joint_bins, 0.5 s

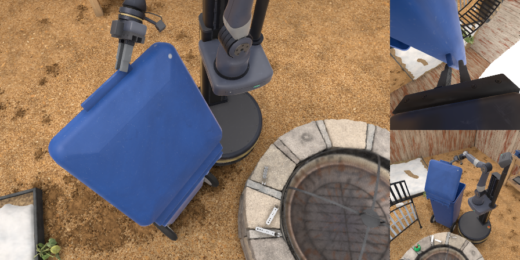R joints 82 3 82 47 60 -22, 263 -429 922, 70 -46 -55, 71 47 52, 20. Torso joints 524. Camera 781 -336 1555, -40 8 -91, 26 97 -3

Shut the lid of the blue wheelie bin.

179 170 135 182 153 80 46 128
